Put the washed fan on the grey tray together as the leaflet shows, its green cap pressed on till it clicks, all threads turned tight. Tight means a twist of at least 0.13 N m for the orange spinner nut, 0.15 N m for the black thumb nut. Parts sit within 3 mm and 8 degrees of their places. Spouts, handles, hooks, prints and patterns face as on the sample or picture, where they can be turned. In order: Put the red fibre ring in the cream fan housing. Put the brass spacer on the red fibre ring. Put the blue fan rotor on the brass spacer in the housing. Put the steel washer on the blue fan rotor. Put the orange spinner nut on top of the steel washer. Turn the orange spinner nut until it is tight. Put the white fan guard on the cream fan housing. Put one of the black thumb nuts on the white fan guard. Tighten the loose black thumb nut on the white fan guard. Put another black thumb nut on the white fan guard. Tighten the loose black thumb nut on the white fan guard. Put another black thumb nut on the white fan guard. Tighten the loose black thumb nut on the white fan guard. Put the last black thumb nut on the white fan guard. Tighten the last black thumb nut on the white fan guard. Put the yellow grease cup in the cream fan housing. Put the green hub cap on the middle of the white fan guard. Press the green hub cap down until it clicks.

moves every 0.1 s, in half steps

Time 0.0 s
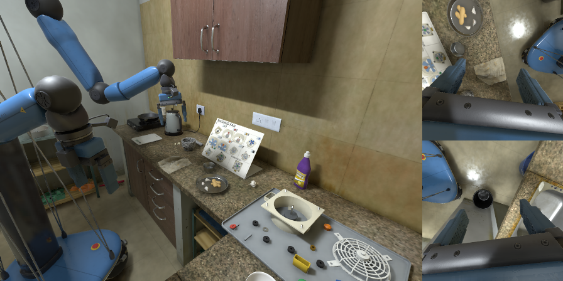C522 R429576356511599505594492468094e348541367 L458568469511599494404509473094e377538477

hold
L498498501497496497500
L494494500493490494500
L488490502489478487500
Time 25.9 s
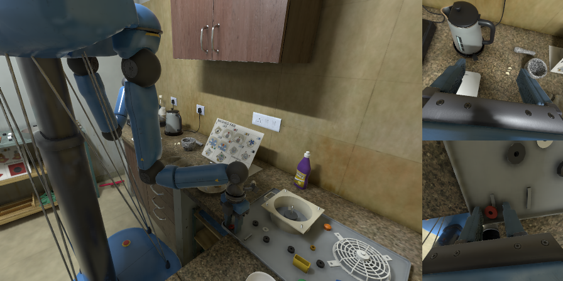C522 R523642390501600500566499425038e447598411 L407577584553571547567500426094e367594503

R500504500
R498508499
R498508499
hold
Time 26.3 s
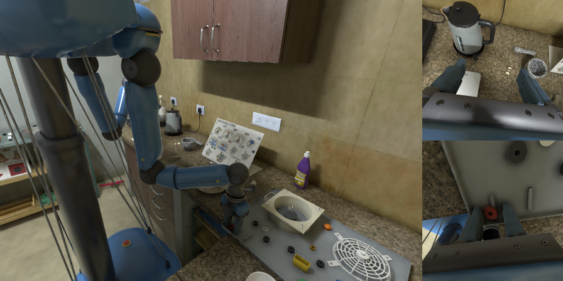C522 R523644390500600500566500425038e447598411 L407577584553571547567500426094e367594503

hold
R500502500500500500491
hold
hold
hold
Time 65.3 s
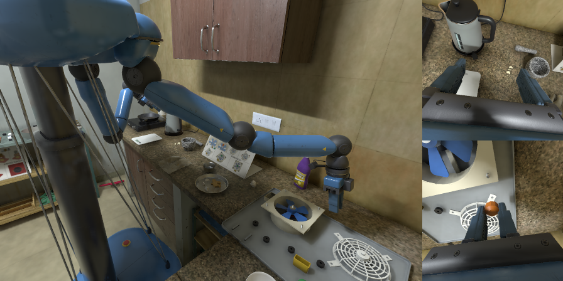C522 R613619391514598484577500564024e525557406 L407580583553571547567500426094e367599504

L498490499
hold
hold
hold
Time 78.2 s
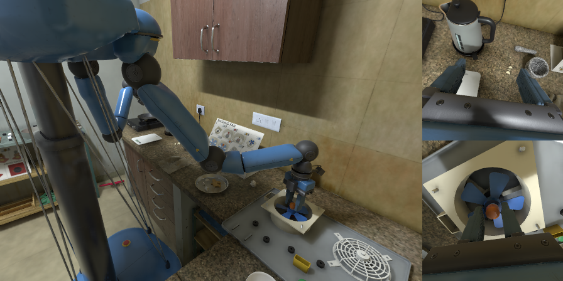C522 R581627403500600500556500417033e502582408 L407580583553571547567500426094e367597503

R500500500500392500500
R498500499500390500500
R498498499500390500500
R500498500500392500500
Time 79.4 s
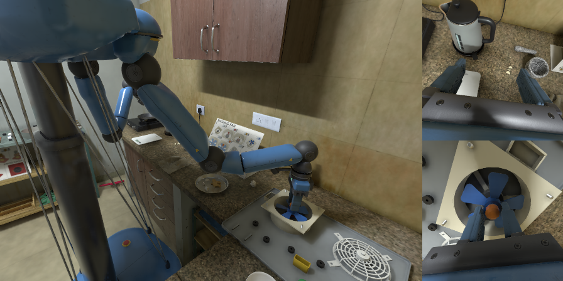C522 R581628403500600500506500600033e502582408 L407580583553571547567500426094e367597503

R500498500500392500500
R500500500498390499500
R500500500498390499500
R500500500499392502500
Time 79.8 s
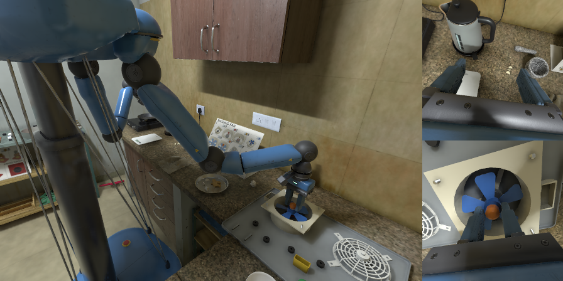C522 R581628403501600500430500572033e502582408 L407580583553571547567500426094e367597503

R500498500499392502500
R500500500500390500500
R500500500500390500500
R500500500500392500500
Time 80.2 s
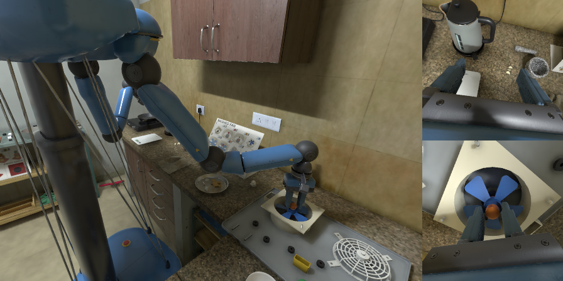C522 R581628403500600500400500498033e502582408 L407580583553571547567500426094e367597503

R500498500500392500500
R500498500500392500500
R500500500500398500500
R500500500500412500500
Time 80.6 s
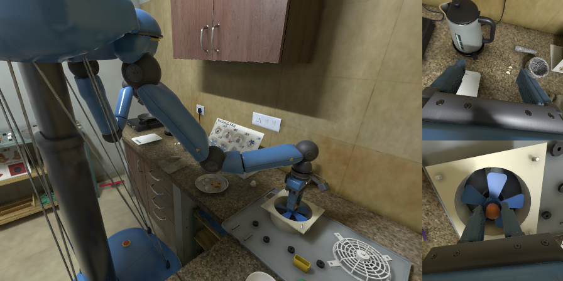C522 R581627403500600500432500426033e502581408 L407580583553571547567500426094e367597503

R498500499500448500500
R498500499501482498500
hold
R500498500500500500487
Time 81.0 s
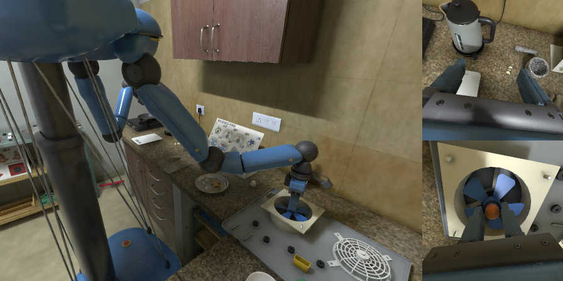C522 R581628403500600500451501413033e502582408 L407580583553571547567500426094e367597503

hold
hold
hold
hold
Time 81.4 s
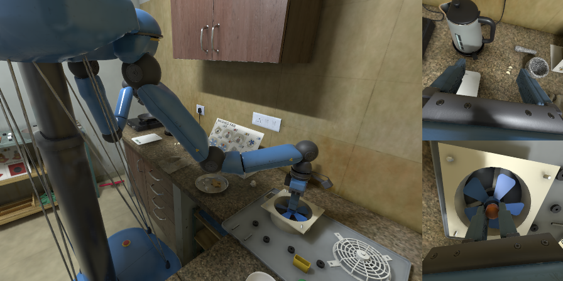C522 R581627403500600500451500413024e502582408 L407580583553571547567500426094e367597503

hold
R500500500500506500500
R500500500500538500500
R500500500500574500500
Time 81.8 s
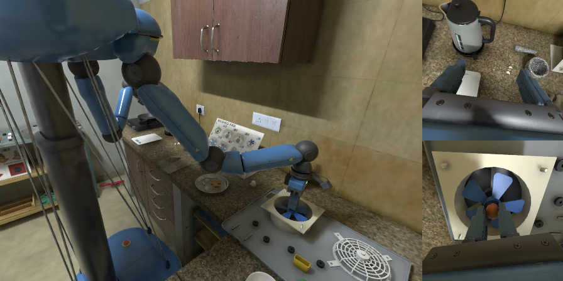C522 R581627403500600500435500424024e502582408 L407580583553571547567500426094e367597503

R500500500500596500500
R500500500500604500500
R500500500500608500500
R500500500500610500500
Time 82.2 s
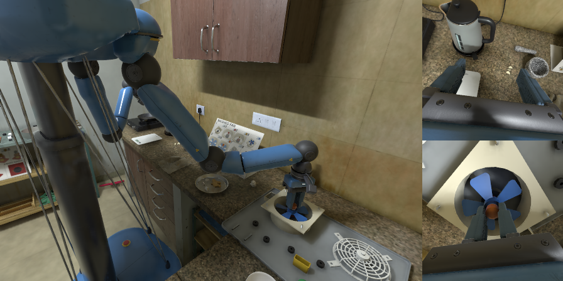C522 R581628403500600500400500493024e502582408 L407580583553571547567500426094e367597503

R500500500500610500500
R500500500500608500500
R500500500500608500500
R498500499500610500500
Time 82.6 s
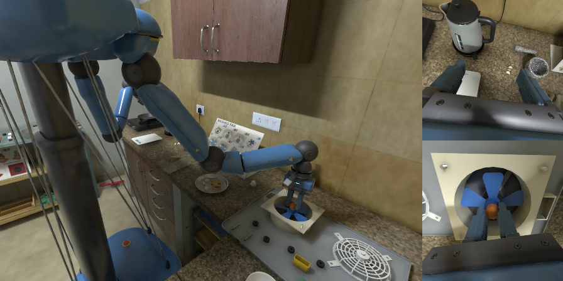C522 R581628403500600500427500569024e502582408 L407580583553571547567500426094e367597503

R498500499500610500500
R500500500500608500500
R500500500500610500500
R500500500501610498500
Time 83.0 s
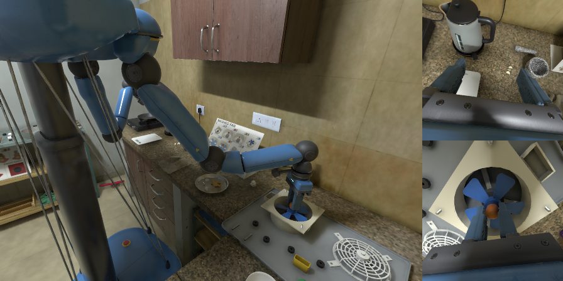C522 R581628403500600500502500600024e502582408 L407580583553571547567500426094e367597503

R500500500501608498500
R500500500500608500500
R500500500502610501500
R500500500501610498500
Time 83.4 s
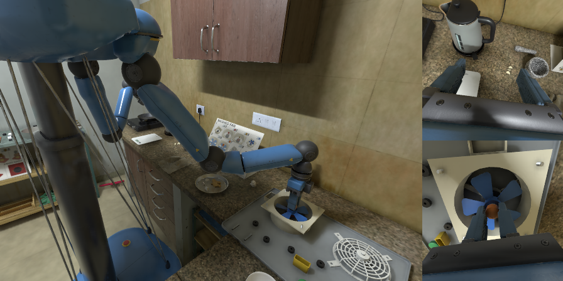C522 R581628403500600500575500566024e502582408 L407580583553571547567500426094e367597503

R500500500500610500500
R500500500500610500500
R500500500501608498500
R500500500501608498500
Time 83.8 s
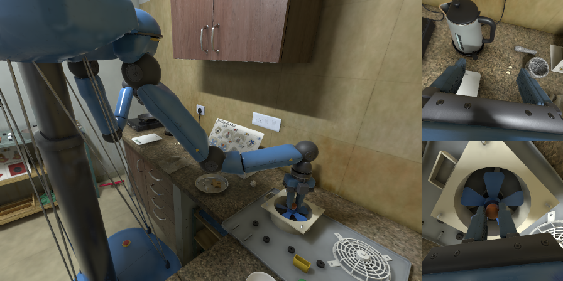C522 R581628403500600500600500490024e502582408 L407580583553571547567500426094e367597503

R500500500500610500500
R500500500500610500500
R500500500500610500500
R500500500500608500500
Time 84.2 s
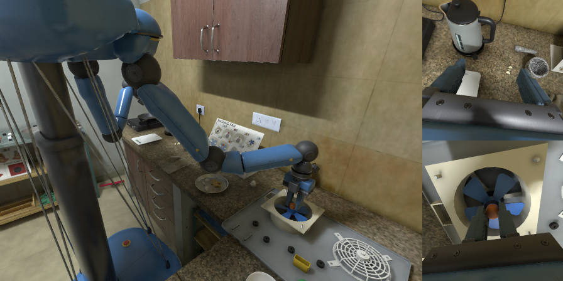C522 R581628403500600500560500420024e502582408 L407580583553571547567500426094e367597503

R500500500500602500500
R500500500500588500500
R500500500500552500500
R500500500500518500500
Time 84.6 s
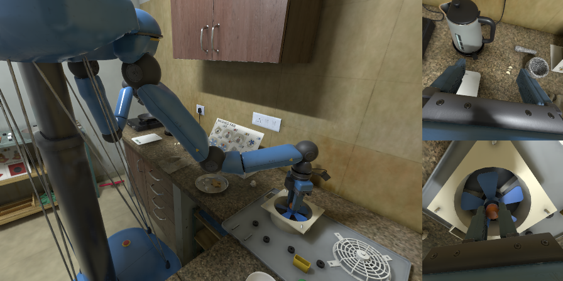C522 R581628403500600500513500401024e502582408 L407580583553571547567500426094e367597503

hold
hold
R500500500500500500510
hold
hold
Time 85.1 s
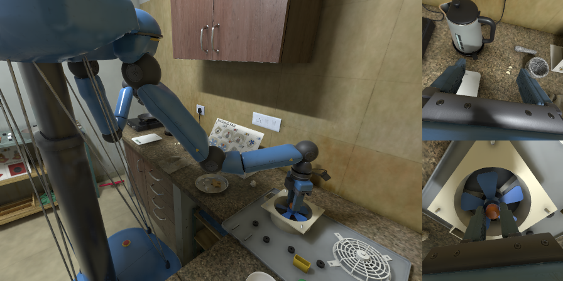C522 R581628403500600500512500401034e502582408 L407580583553571547567500426094e367597503

hold
R500500500500494500500
R500498500500462500500
R500498500500426500500
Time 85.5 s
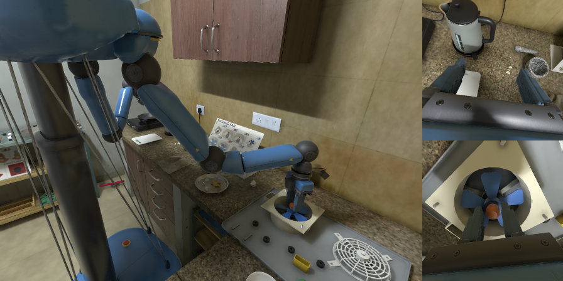C522 R581628403500600500531500405034e502582408 L407580583553571547567500426094e367597503

R500500500500404500500
R498500499500396500500
R498500499500392500500
R500500500500390500500
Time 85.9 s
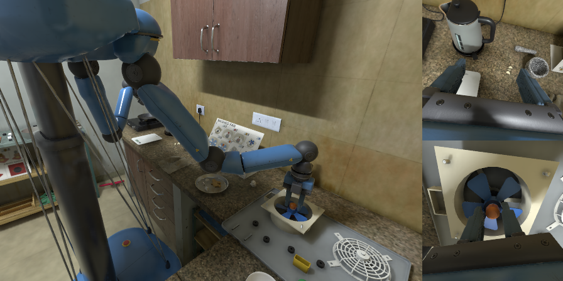C522 R581628403500600500590500456034e502582408 L407580583553571547567500426094e367597503

R500498500500390500500
R500498500500392500500
R500500500500392500500
R500500500500390500500
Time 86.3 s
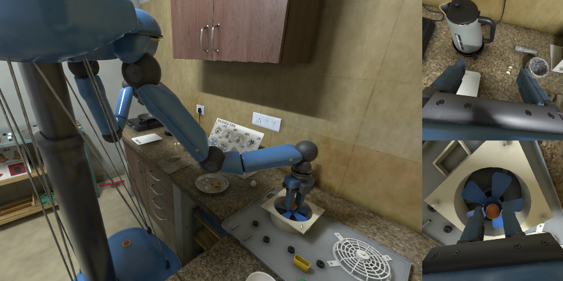C522 R581628403500600500593500536034e502582408 L407580583553571547567500426094e367597503

R500500500500392500500
R500500500500392500500
R500500500500392500500
R498498499500390500500
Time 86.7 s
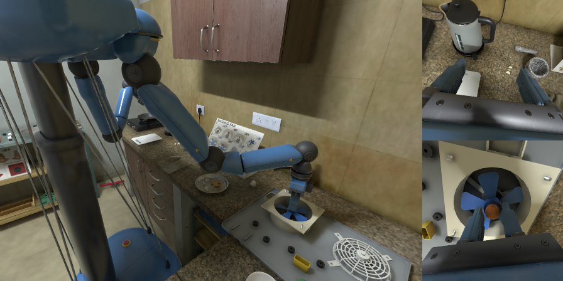C522 R581628403500600500537500593034e502582408 L407580583553571547567500426094e367597503

R498498499500390500500
R500500500500392500500
R500500500500390500500
R500498500498390499500
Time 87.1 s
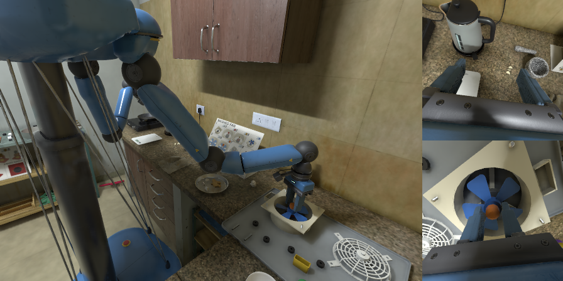C522 R581628403500600501456500590034e502582408 L407580583553571547567500426094e367597503

R500498500498392499500
R500500500499392502500
R500500500499390502500
R500500500500390500500
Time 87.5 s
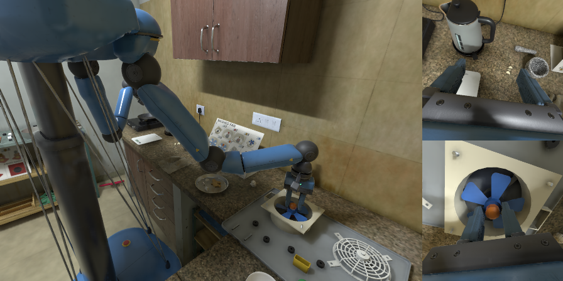C522 R581628403500600500404500528034e502582408 L407580583553571547567500426094e367597503

R500500500500392500500
R500498500500392500500
R500498500500390500500
R500500500500392500500
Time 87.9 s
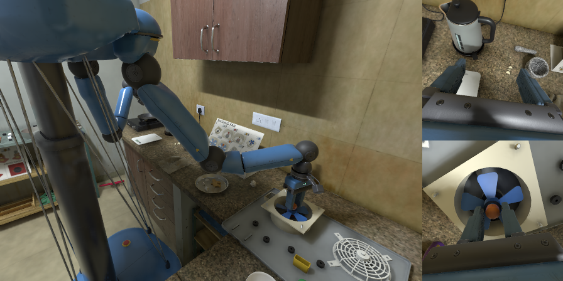C522 R581628403500600500409500458034e502582408 L407580583553571547567500426094e367597503

R500500500500398500500
R498500499500412500500
R498500499500448500500
R500500500500482500500
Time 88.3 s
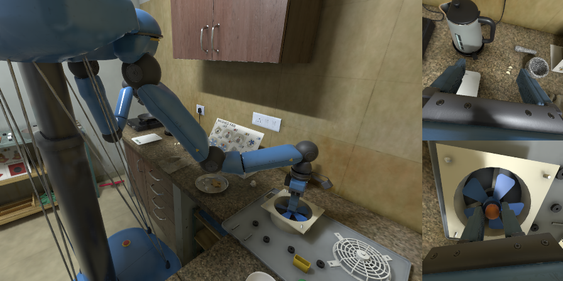C522 R581628403500600500451500413034e502582408 L407580583553571547567500426094e367597503

hold
R500498500501500498495
hold
R498500499500500500495
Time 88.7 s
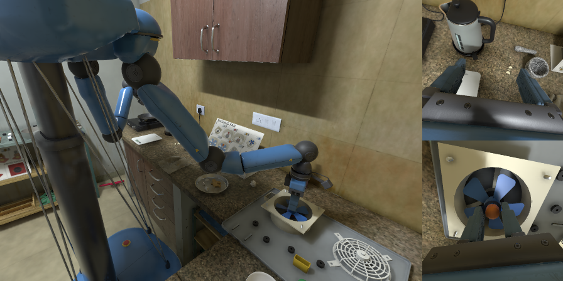C522 R581628403500600500452501413034e502582408 L407580583553571547567500426094e367597503

R500500500
R500500500500500500495
hold
hold
R500498500500500500495
